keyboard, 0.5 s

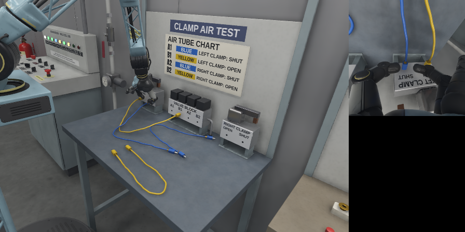R -139 478 1203, 6 91 42, -79 -21 58, 29, tips 0 -28 158, 30 124 157, 0 25 160, -30 125 157. Camera 577, 2 43 90, 100 -5 0

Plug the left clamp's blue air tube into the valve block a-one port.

> a11 r6 s52 e14 l1 z37 thumb 0 -15 16 middle 0 17 17
